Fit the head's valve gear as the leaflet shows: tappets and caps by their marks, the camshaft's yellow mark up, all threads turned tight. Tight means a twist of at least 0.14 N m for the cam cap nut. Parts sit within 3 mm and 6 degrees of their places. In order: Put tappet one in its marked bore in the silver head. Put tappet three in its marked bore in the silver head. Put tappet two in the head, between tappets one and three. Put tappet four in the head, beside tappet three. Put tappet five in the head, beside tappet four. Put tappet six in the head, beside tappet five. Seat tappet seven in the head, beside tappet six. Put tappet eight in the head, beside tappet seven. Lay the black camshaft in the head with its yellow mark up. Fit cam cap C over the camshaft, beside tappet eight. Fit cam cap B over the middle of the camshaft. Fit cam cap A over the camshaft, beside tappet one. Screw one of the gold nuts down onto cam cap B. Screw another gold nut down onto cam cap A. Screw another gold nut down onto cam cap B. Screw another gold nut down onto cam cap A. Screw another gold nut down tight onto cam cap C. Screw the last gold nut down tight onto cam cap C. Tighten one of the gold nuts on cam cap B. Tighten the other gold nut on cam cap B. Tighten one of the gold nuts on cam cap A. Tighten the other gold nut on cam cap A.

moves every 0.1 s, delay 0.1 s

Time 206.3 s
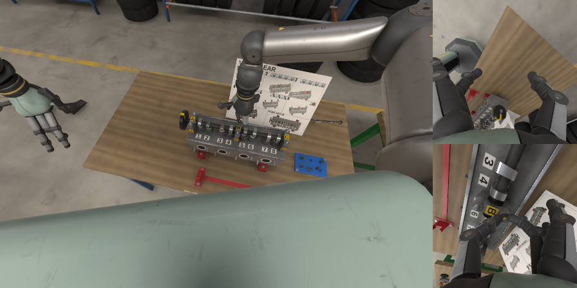C564 R524645352500600500476500597009t500485645i523578645m500512646r477579645e588547330 L373616329500600500469500595083t500552645i523398630m500451646r477398629e361528259

R501499499500504500500t500499500
Rt500498500
Rt500496500m500502500
Rm500503500
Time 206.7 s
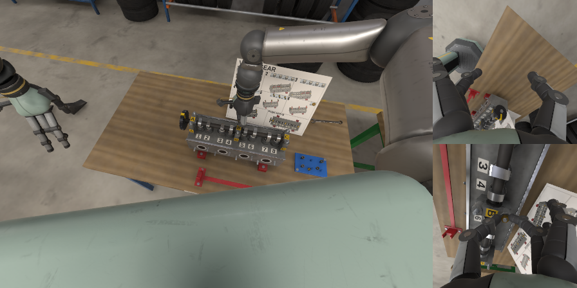C564 R524645352500600500487500599012t500484645i523579645m500514646r477580645e589548330 L373616329500600500470500595083t500552645i523398630m500451646r477398629e361528259

hold
R501499499500499500500t500499500i500509495r500509495
R502498498500492500500i500516491m500501500r500516490e499495501
R503496498501483501500i500516490m500501500r500517489
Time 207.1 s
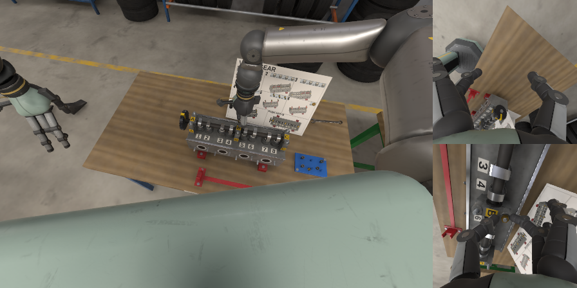C564 R524645352500600500487500599018t500480645i523580644m500517646r477581644e589548330 L373616329500600500470500595083t500552645i523398630m500451646r477398629e361528259

R503496498500468501500i500514490r500514490
R502498499500454500500i500509493r500509493
R501499499500448500500e495489502
R501500499500447500500i500504497
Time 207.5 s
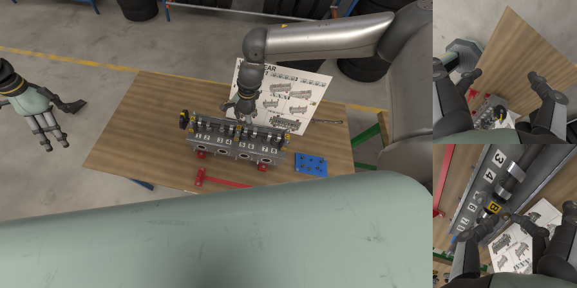C564 R525643352500600500444500583019t500480645i523598633m500517647r477600632e589544330 L373615329500600500470500595083t500552645i523398630m500451646r477398629e361527259

R501500500500446500500i500503498r500501498
R502500499500446500500e495492501
R502499499500447500500r500501499
R501499498500447500500r500504496
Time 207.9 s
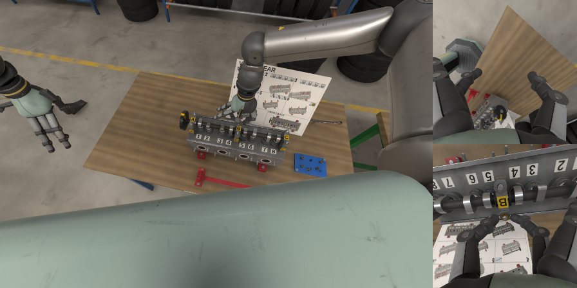C564 R525644352500600500402500518019t500480645i523603629m500517647r477600632e588541330 L373617329500600500470500595083t500552645i523398630m500451646r477398629e361528259

R501499499500447501500r500504496e496489500
R502499499500448500500
R501499499500447500500r500503498
R501499499499447500500r500502498e494489501
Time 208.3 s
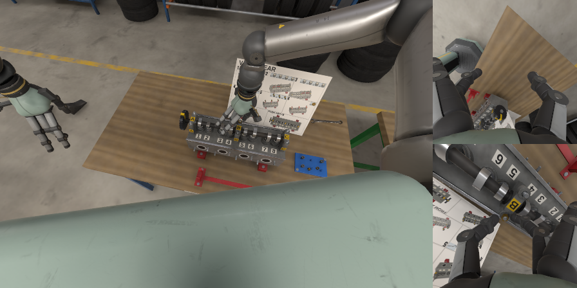C564 R525643352500600501418500442019t500480645i523603629m500517647r477599632e586536330 L373616329500600500470500595083t500552645i523398630m500451646r477398629e361528259

R501500499500447500500r500504496
R501500499500447500500r500502498
R502500499500447500500e493488500
R501499499500447501500
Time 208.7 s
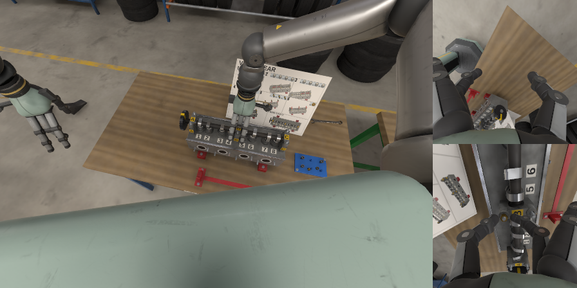C564 R525644352500600500484500401019t500480645i523603629m500517647r477602629e584532330 L373616329500600500470500595083t500552645i523398630m500451646r477398629e361528259

R501499499500447500500e499498500
R501499499500447500500
R502500499500448500500e500504501
R501499499500447500500
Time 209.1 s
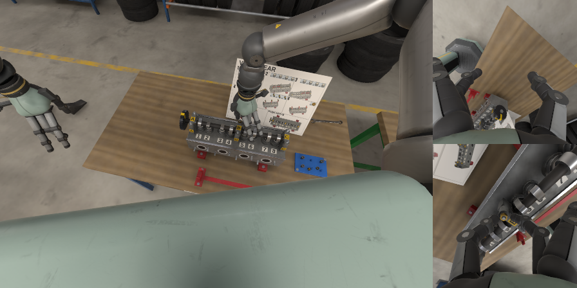C564 R525644352500600500560500420019t500480645i523603629m500517647r477603629e582529330 L373616329500600500470500595083t500552645i523398630m500451646r477398629e361528259

R501500499500447500500e499503501
R501499499500447501500
R501499499499447501500
R501499499500450500500t500502500m500498500e499503501
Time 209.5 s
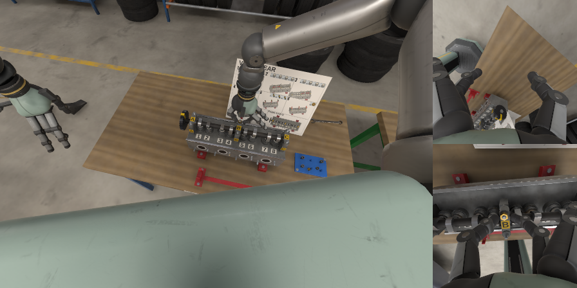C564 R525644352500600500599500487019t500480645i523603629m500517647r477603629e583529330 L373616329500600500470500595083t500552645i523398630m500451646r477398629e361528259

R501501499500461500500t500506500m500495500
R502502499500476500500
R502501499500488500500t500506500m500495500
R501500499t500502499m500497499
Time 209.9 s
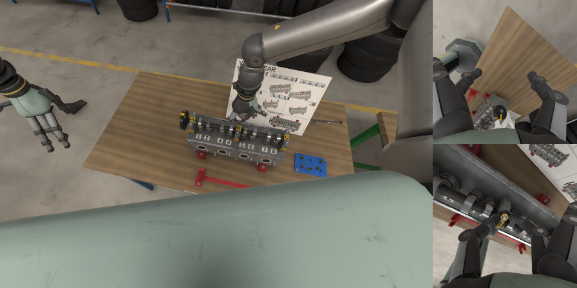C564 R525644352500600500590500544012t500484645i523603629m500514647r477603629e582530330 L373616329500600500470500595083t500552645i523398630m500451646r477398629e361528259

Rt500505498i500498502m500493497r500497503
R501500499500501500500t500508496i500495505m500487494r500494505
R501500499500508500500t500509496i500492506m500486494r500494505
R501499499501517500500t500510496i500493506m500486494r500494505
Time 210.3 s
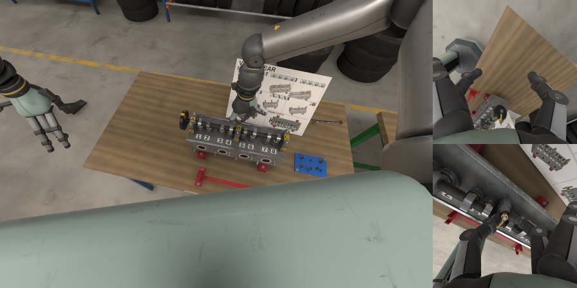C564 R525645352500600500588500547009t500485645i523601631m500513646r477601631e582530330 L373616329500600500470500595083t500552645i523398630m500451646r477398629e361528259

R501499500501533500500i500494505r500494505
R501499501500547500500t500510496i500493505m500486494r500494505
R501499501500553500500i500494504r500493505
R501499501501554500500
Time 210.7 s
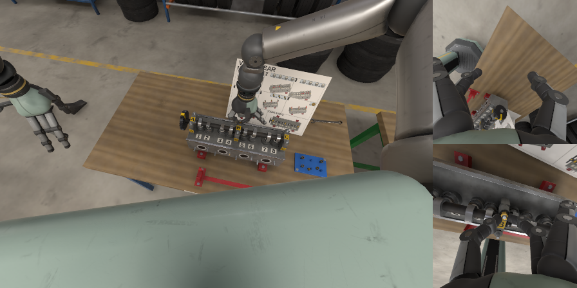C564 R525645352500600500600500502007t500486645i523593637m500511646r477594637e584533331 L373616329500600500470500595083t500552645i523398630m500451646r477398629e361528260

R502499501501554500500i500496502
R503499501501554500500i500495503r500497502
R503499501500554500500e502509500
R504499501500555500500i500495503r500497502
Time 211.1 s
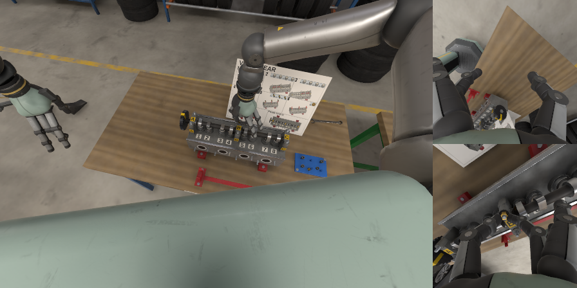C564 R525645351499600500571501430007t500486645i523587641m500511646r477589640e587539330 L373616329500600500470500595083t500552645i523398630m500451646r477398629e361528259

R504499500500555499500r500499500
R504499499500555499500
R505499499500555499500
R505499498500554500500r500497502e501508500
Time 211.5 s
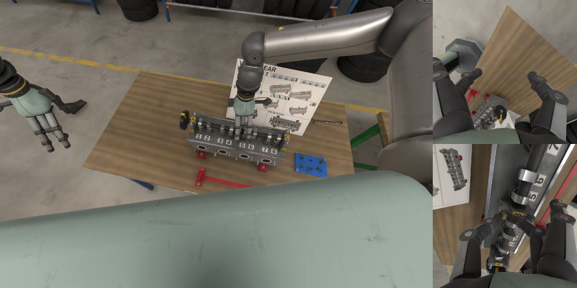C564 R524645352499600500488500401007t500486645i523582644m500511646r477586641e589544330 L373616329500600500470500595083t500552645i523398630m500451646r477398629e361528259

R505500498500554500500r500495503e499500500 Le501499503
R504500497500554499500e496498501
R504502497499555499500t500506498i500501499m500494498r500499500e499504501
R503503497499554500500t500503499i500503498m500498500r500503498e498502500 L501497500
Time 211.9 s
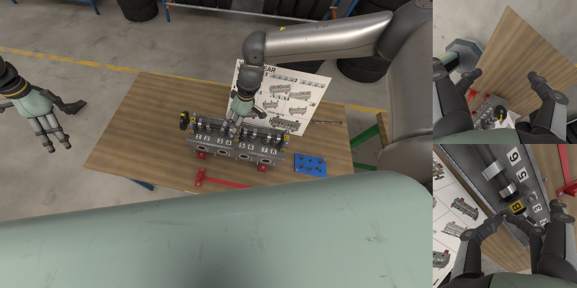C564 R524643352499600501426500432002t500488644i523582644m500509644r477583644e589543330 L373616329500600500470500595083t500552645i523398630m500451646r477398629e361528259

R503503498500554500500i500504497m500497500r500504497e498500501 Le501499503
R502503498499555500500i500506497r500505497
R502504498499555500500i500505497m500496499r500505497e498502501
R503504498500555500500e496499500
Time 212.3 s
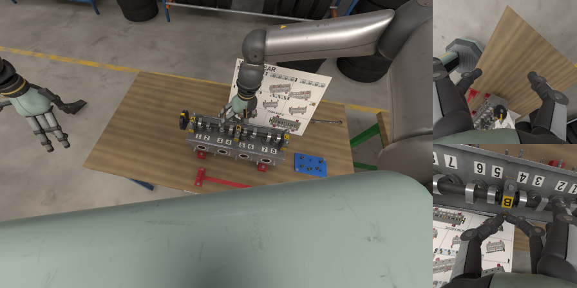C564 R525644352499600500400499506001t500489643i523586641m500508645r477585641e589544330 L373616329500600500470500595083t500552645i523398630m500451646r477398629e361528259

R502504498500554499500t500502500i500502498m500496499e497505501
R503503498499554500500t500503499i500501499m500495498e498503500
R503503498499554500500t500504499i500499500m500494498r500499501e499499501
R503504498500552500500i500498501m500493498r500498501
